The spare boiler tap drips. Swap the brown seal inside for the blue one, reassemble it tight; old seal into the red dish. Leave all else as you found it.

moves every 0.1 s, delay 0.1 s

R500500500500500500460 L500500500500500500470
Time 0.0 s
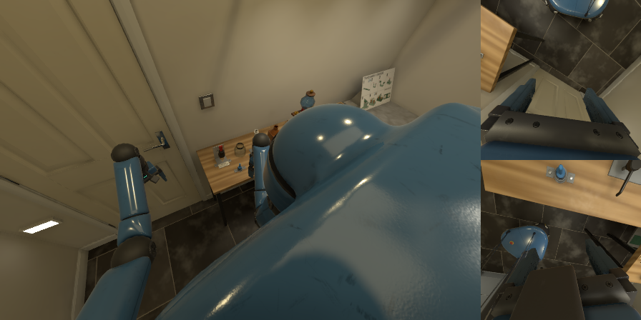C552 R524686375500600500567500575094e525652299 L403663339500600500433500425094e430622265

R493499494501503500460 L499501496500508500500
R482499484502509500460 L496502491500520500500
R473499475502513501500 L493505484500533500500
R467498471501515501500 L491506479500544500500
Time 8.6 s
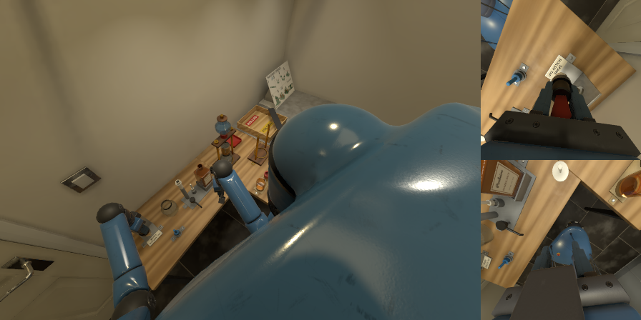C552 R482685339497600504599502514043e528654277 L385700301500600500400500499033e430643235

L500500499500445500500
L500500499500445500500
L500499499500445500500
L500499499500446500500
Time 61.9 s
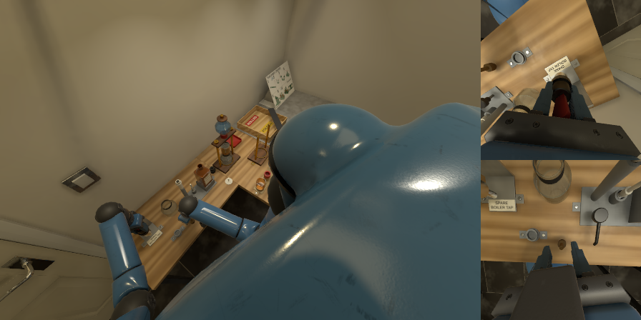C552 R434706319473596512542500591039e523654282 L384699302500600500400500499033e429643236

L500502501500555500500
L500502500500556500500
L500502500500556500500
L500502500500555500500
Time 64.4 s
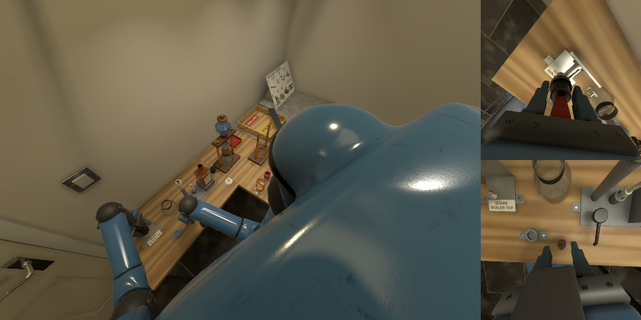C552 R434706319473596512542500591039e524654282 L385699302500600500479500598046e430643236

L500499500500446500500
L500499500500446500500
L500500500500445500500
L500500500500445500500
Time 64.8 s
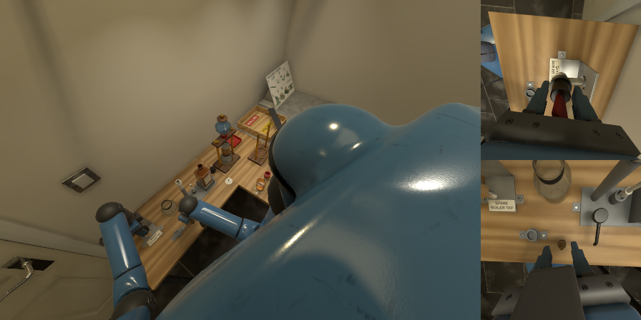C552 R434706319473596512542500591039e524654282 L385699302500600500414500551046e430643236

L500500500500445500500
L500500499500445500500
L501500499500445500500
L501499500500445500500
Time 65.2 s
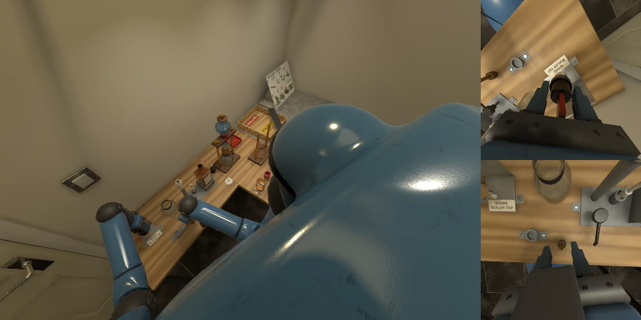C552 R434706319473596512542500591039e524654282 L385699301500600500405500470046e430643235

L500500500500446500500
L500500500500446500500
L500500500500445500500
L500499500500445500500
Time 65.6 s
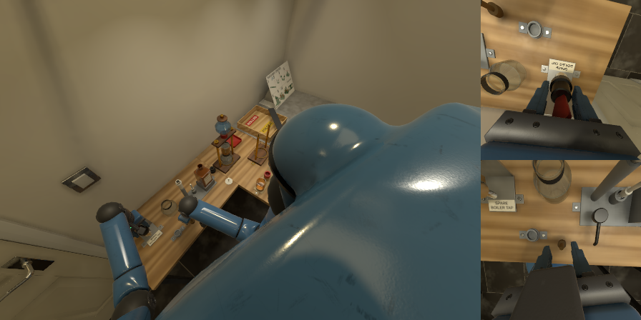C552 R434706319473596512542500591039e524654282 L385699301500600500458500409046e430643236

L500499500500445500500
L500500500501445500500
L500500500501446500500
L500500500500458500500
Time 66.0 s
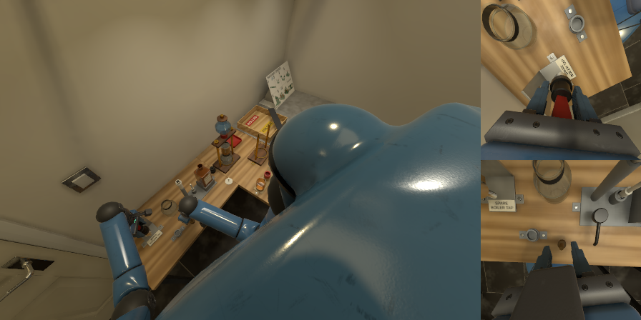C552 R434706319473596512542500591039e524654282 L385699302500600500539500408046e430643235

L500500500500480500500
L501500500500495500500
hold
hold
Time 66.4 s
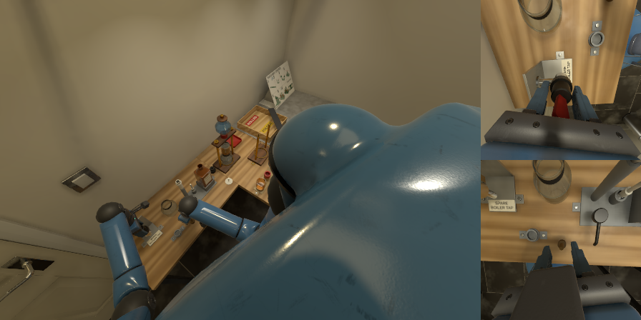C552 R434706319473596512542500591039e524654282 L385699302500600500563500422046e430643236

L500499499500500500474
hold
L500500500
hold
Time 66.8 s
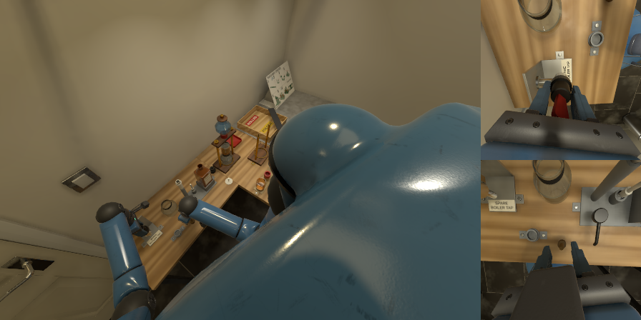C552 R434706319473596512542500591039e524654282 L385699301500600500563500422033e430643235

hold
hold
L500500500500513500500
L500500500500535500500
L500500500500549500500
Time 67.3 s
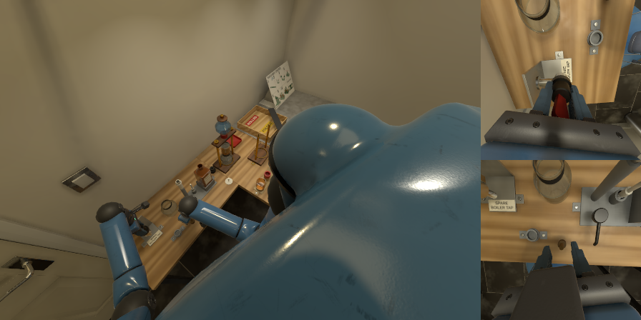C552 R434706319473596512542500591039e524654282 L385699302500600500557500418033e430643236

L500500500500554500500
L500500500500555500500
L500500500500555500500
L500500500500555500500
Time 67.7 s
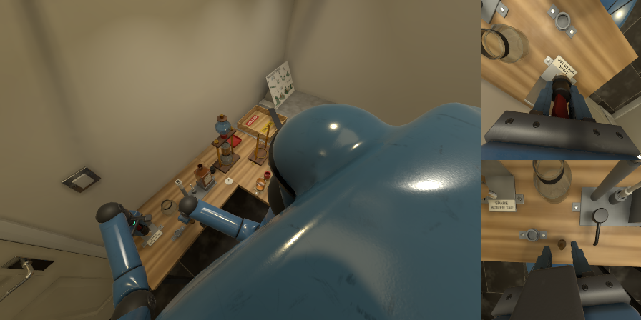C552 R434706319473596512542500591039e524654282 L385699301500600500472500404033e430643235

L500500500500555500500
L500501500500555500500
L500501500500554500500
L500501500500554500500
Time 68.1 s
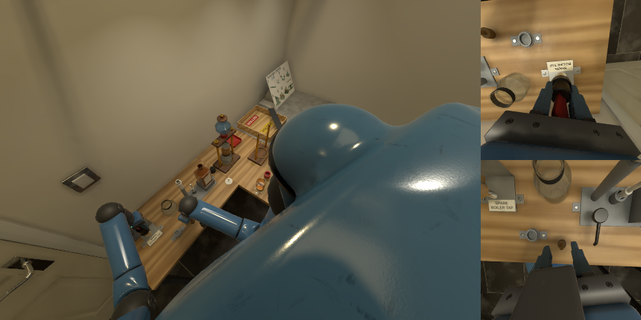C552 R434706319473596512542500591039e524654282 L385699301500600500410500456033e430643236

L500501500500555500500
L500501500500555500500
L500501500500555500500
L500501500500555500500
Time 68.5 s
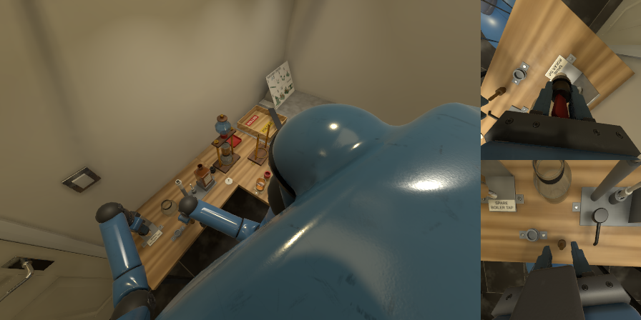C552 R434706319473596512542500591039e524654282 L385699301500600500407500537033e430643236

L500501500500555500500
L500501500500555500500
L500501500500555500500
L500501500501555500500
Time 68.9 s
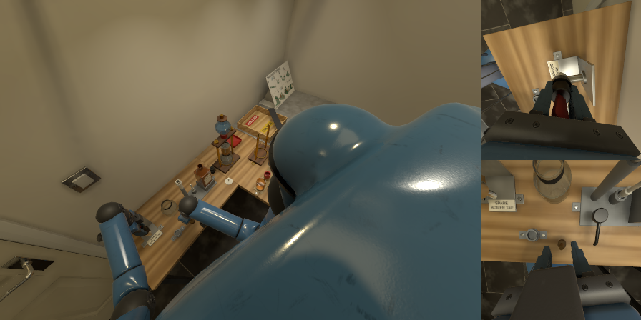C552 R434706319473596512542500591039e524654282 L385699301500600500455500590033e430643236

L500501500501555500500
L500501500500555500500
L500501500500555500500
L500501500501542500500
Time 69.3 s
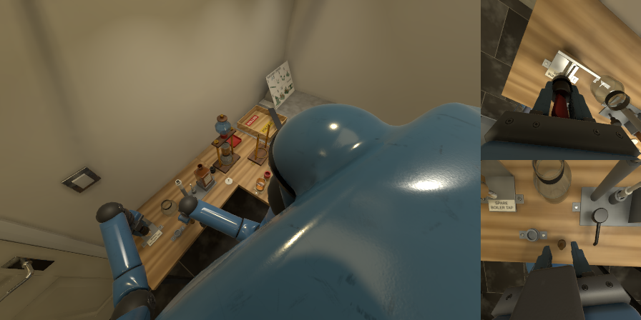C552 R434706319473596512542500591039e524654282 L384699301500600500546500589033e430643236

L500501500500520500500
hold
hold
L500501500500500500513
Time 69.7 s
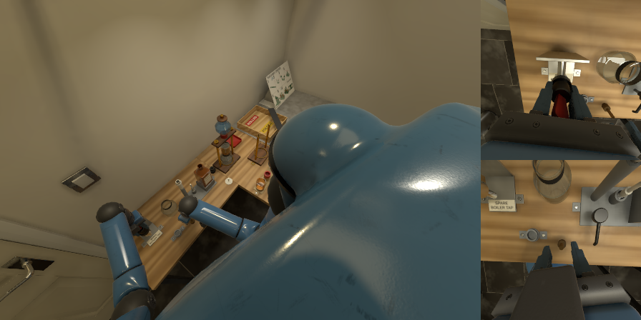C552 R434706319473596512542500591039e524654282 L384699302500600500569500572033e430643236

hold
hold
hold
L500500500
hold
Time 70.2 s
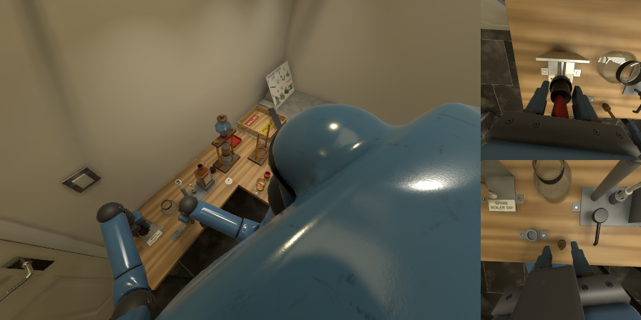C552 R434706319473596512542500591039e524654281 L385700301500600500569500572046e430643236

L500499500501496500500
L500499500501476500500
L501500499500456500500
L501500499500448500500
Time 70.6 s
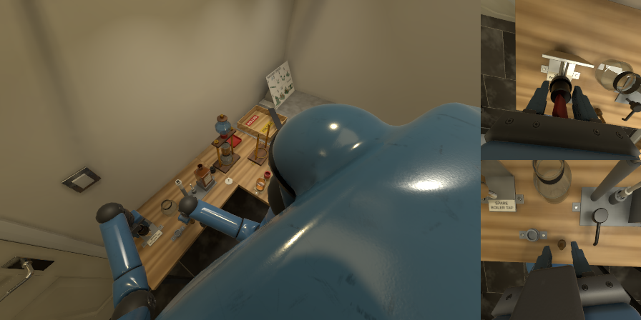C552 R434706319473596512542500591039e524654282 L385700301500600500540500592046e430643235

L500500500500446500500
L500500500500445499500
L500500500500445499500
L500499500500445500500
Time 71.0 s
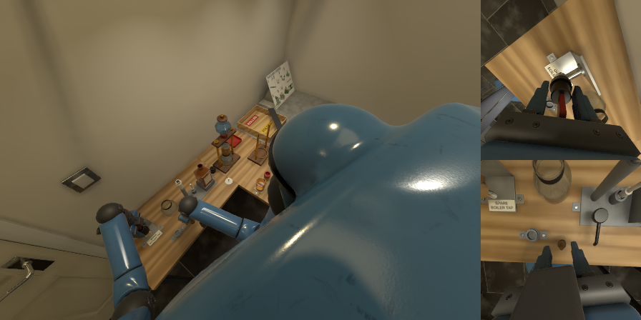C552 R434706319473596512542500591039e524654282 L385700301500600500460500592046e430643235

L500499500500445500500
L500500500500445500500
L500500500499445500500
L500500500500446500500
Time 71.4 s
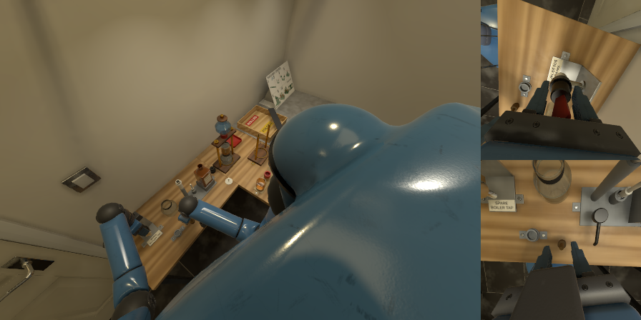C552 R434706319473596512542500591039e524654282 L385700301500600500405500531046e430643236

L500500500500446500500
L500500500500445499500
L500499500500445500500
L500499500500445500500
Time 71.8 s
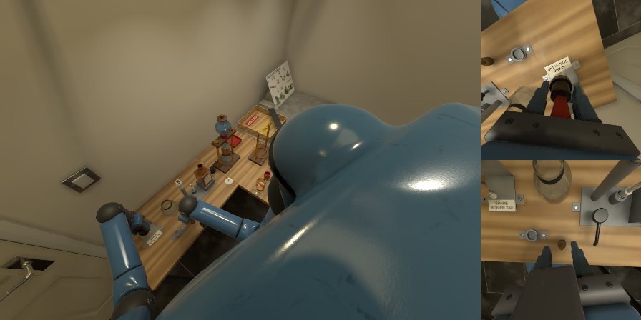C552 R434706319473596512542500591039e524654282 L385700301500600500413500451046e430643236

L501500500500445500500
L500500500500445500500
L500500500500445500500
L500499500500446500500
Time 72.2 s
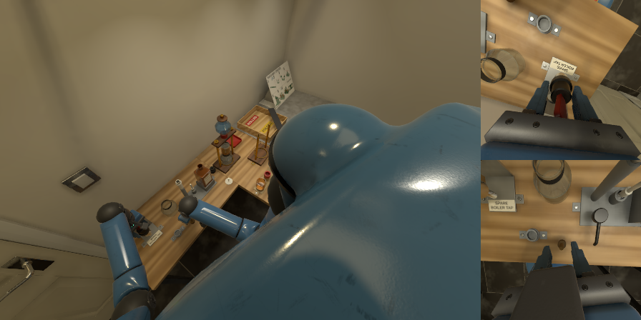C552 R434706319473596512542500591039e524654282 L385700301500600500478500402046e430643236

L500499500500446500500
L500500500500445500500
L500500499500449500500
L500500500501469500500
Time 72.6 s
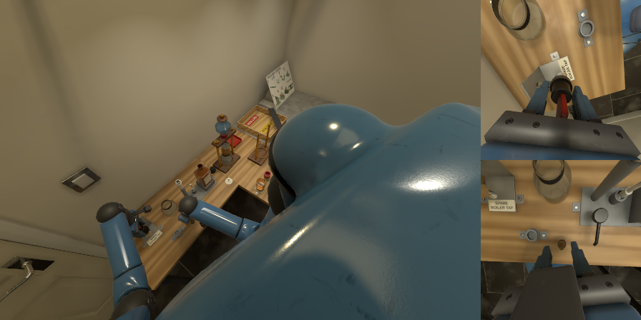C552 R434706319473596512542500591039e524654282 L385700301500600500548500412046e430643236

L501500500501489500500
L501499500500498500500
hold
L500500500500500500474
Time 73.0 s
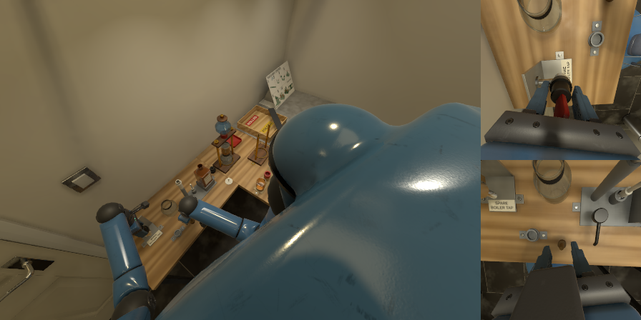C552 R434706319473596512542500591039e524654282 L385700302500600500563500422046e430643236

hold
hold
hold
hold
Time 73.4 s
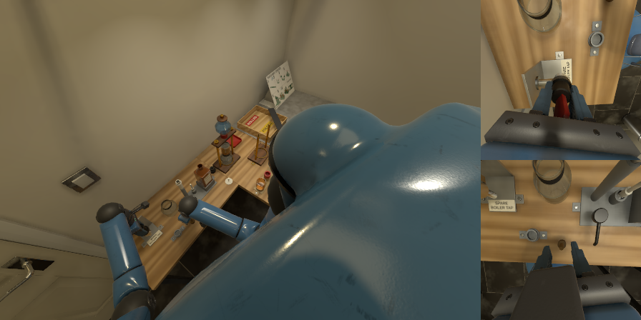C552 R434706319473596512542500591039e524654282 L385700301500600500563500423033e430643235

hold
L500500500500504500500
L500500500500524500500
L500500500500544500500
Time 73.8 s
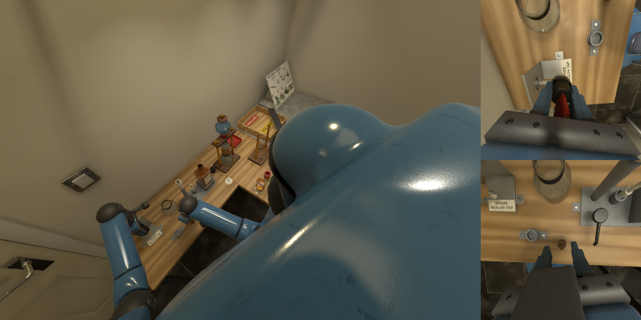C552 R434706319473596512542500591039e524654282 L385700301500600500550500414033e430643235

L500500500500553500500
L500500500500554500500
L500500500500554500500
L500500500500555500500
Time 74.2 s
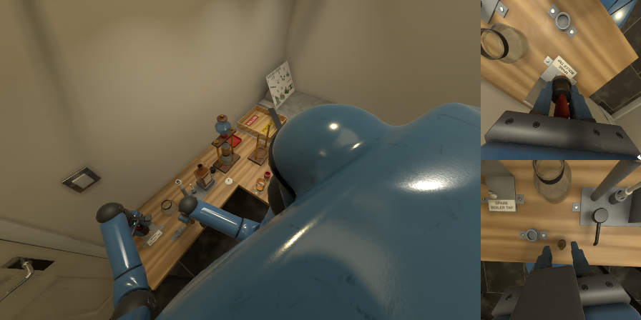C552 R434706319473596512542500591039e524654282 L385700301500600500472500404033e430643236

L500500500500555500500
L500500500500555500500
L500500500500555500500
L500500500500555500500
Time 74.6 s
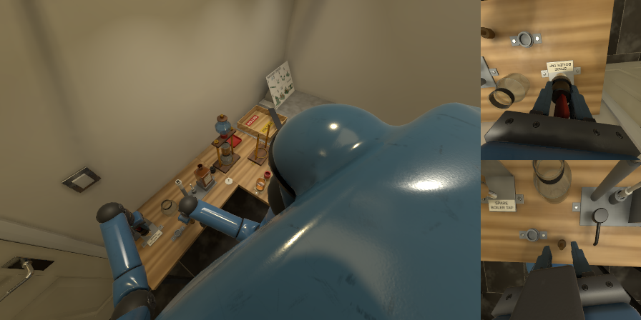C552 R434706319473596512542500591039e524654282 L385700301500600500410500456033e430643236

L500500500500555500500
L500500500500555500500
L500500500500555500500
L500500500500555500500
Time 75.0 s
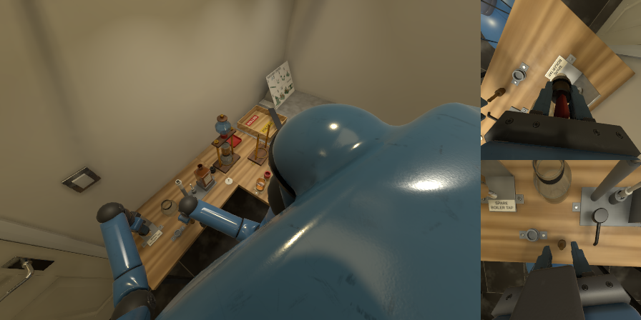C552 R434706319473596512542500591039e524654282 L385700301500600500404500528033e430643236

L500500500500555500500
L500500500500555500500
L500500500500554500500
L500500500500555500500
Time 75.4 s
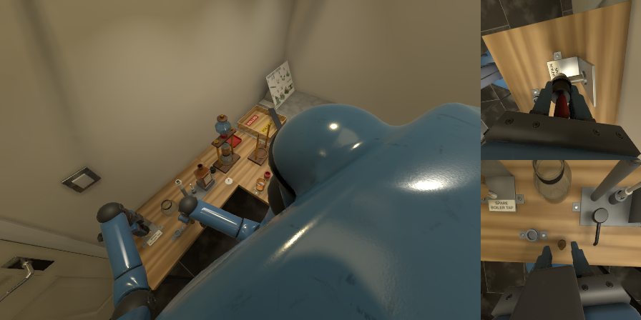C552 R434706319473596512542500591039e524654282 L385700301500600500465500594033e430643236

L500500500500555500500
L500500500500555500500
L500500500500555500500
L500500500500551500500
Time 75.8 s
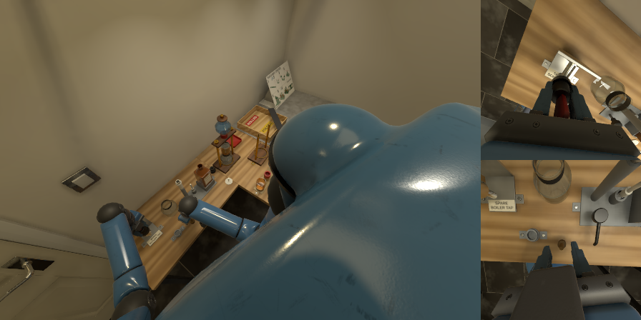C552 R434706319473596512542500591039e524654282 L385700301500600500546500589033e430643235

L500500500500531500500
L500500500500511500500
hold
hold
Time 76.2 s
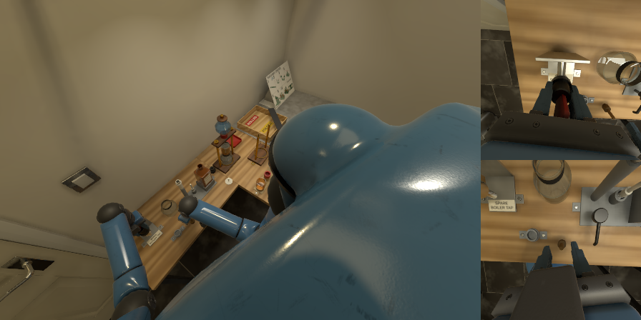C552 R434706319473596512542500591039e524654282 L385700301500600500569500572033e430643235

L500500500500500500513
hold
hold
hold
L500500500500496500500
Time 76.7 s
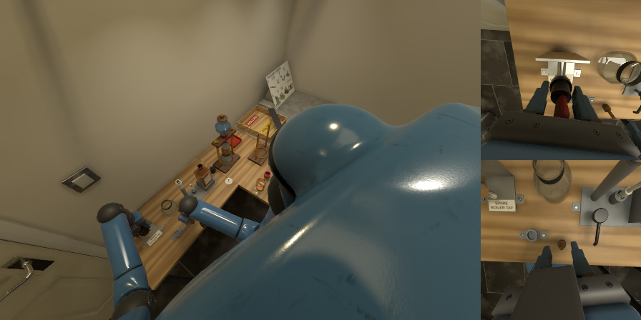C552 R434706319473596512542500591039e524654282 L385700301500600500569500572046e430643235

L501500500500477500500
L501499500500456500500
L500499499500447500500
L500500499500446500500
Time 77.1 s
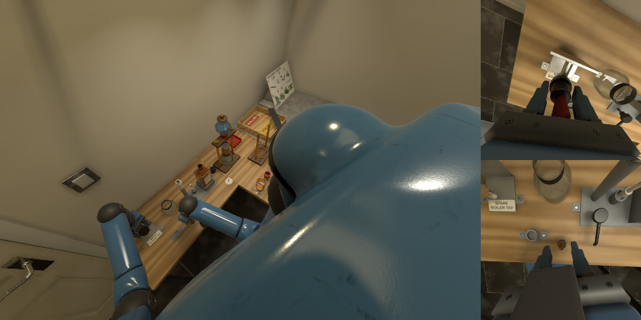C552 R434706319473596512542500591039e524654282 L385700301500600500521500598046e430643235

L500500500500445500500
L500500500500445500500
L500500500500446500500
L500500500500445500500
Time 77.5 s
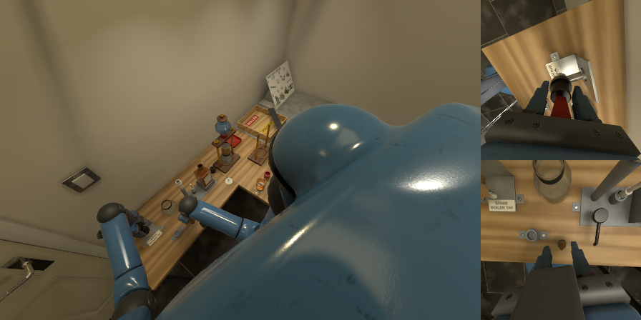C552 R434706319473596512542500591039e524654282 L385700301500600500442500581046e430643235

L500499500500445500500
L500499500500445500500
L500500500500445500500
L500500500500445500500
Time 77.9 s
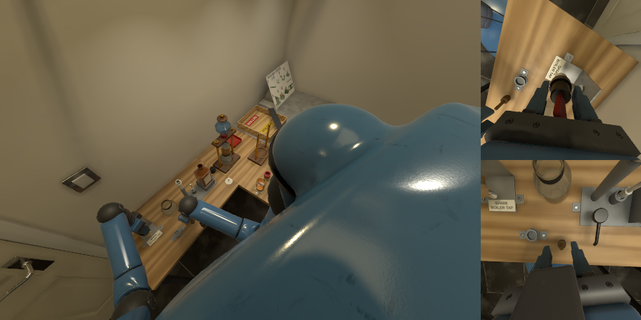C552 R434706319473596512542500591039e524654282 L385700301500600500402500521046e430643236

L500500500500446500500
L501499500500446500500
L501499500500445500500
R500501500 L500500500500445500500
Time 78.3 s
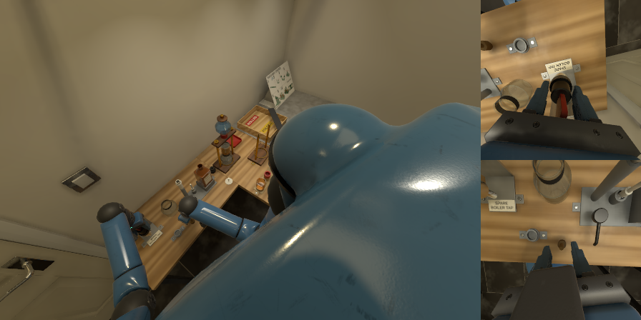C552 R434706319473596512542500591039e524654282 L385700301500600500425500434046e430643236

R500508500 L500500500500445500500
R499515500 L500500500500445500500
R499518500 L500500500500445500500
R500517500 L500500500500445500500
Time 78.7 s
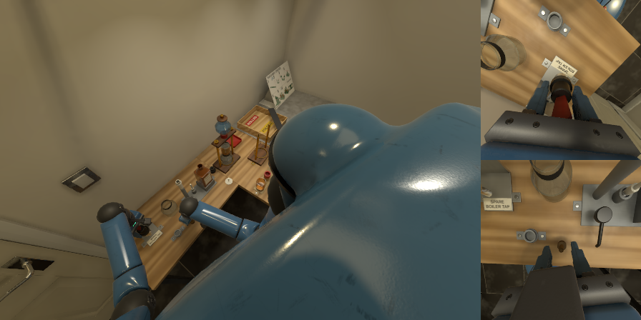C552 R434712319473596512542500591039e523654282 L385700302500600499498499400046e430643236

R501516500 L500499499500446500500
R501514500 L500499499500450500500
R500508500 L500500500500469500500
L500500500500489500500
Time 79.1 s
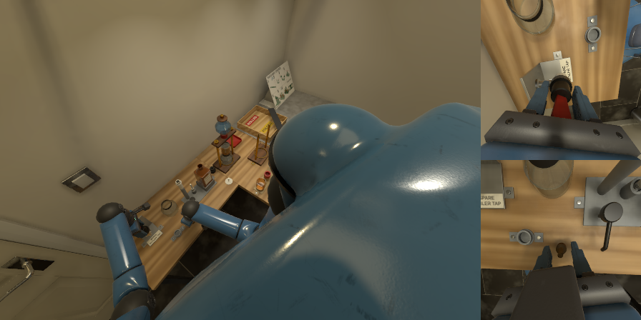C552 R434718319473596512542500591039e523654282 L385700301501600500561499421046e430643236

hold
hold
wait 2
R500500499
hold
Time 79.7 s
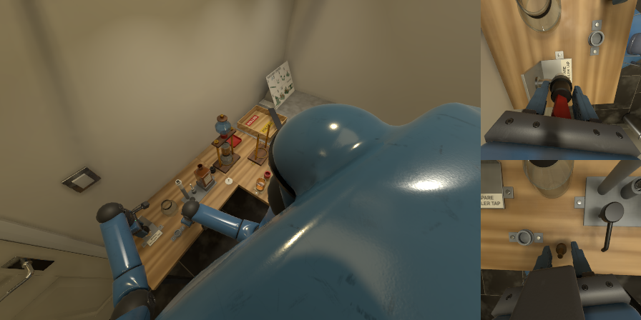C552 R434718319473596512542500591039e523654282 L385700301500600500563499422046e430643236

R500500499
hold
hold
L501500500500500501474
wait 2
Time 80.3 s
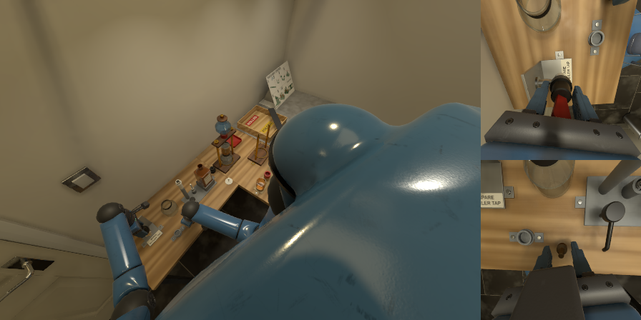C552 R434718318473596512542500591039e523654282 L385700301500600500563500422046e430643236

hold
hold
hold
L500499500500503499500
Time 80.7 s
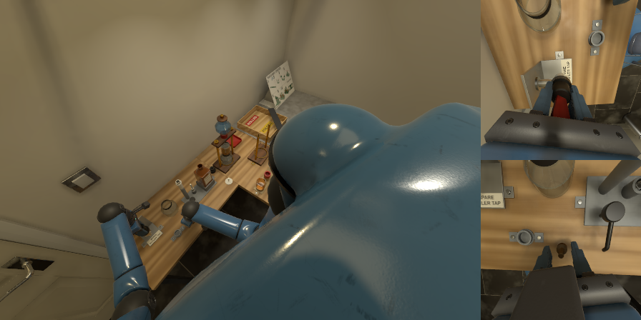C552 R434718318473596512542500591039e523654282 L385700301500600500563500422033e430643235

L500500500500522500500
L500500500500543500500
L500500500500553500500
L500500500500555500500
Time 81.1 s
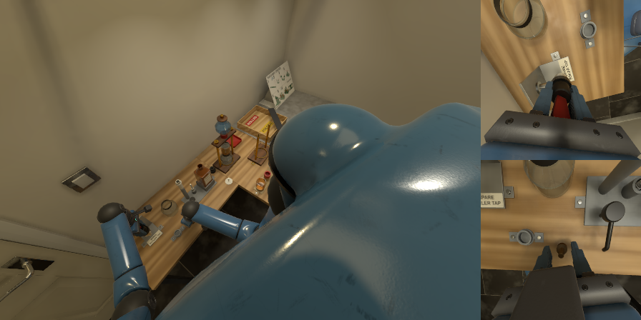C552 R434718319473596512542500591039e523654282 L385700301500600500524500403033e430643235

L500500500500555500500
L500500500500555500500
L500500500500555500500
L500500500500555500500
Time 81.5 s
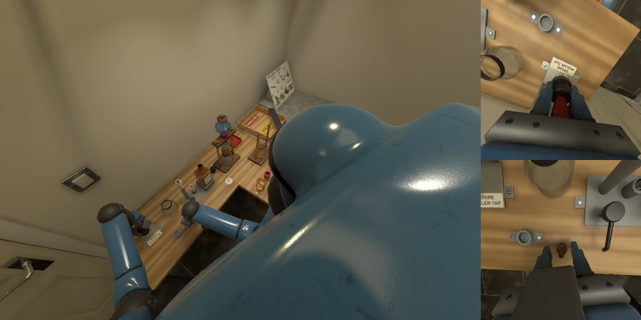C552 R434718319473596512542500591039e523654282 L385700301500600500444500417033e430643235

L500500500500555500500
L500500500500555500500
L500500500500555500500
L500500500500554500500
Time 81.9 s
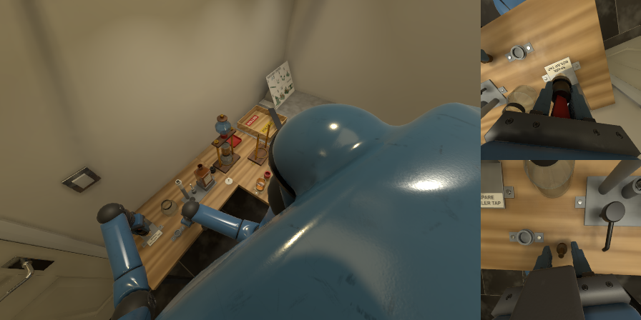C552 R434718319473596512542500591039e523654282 L385700301500600500403500476033e430643235

L500500500500554500500
L500500500500555501500
L500500500500555501500
L500500500500555500500
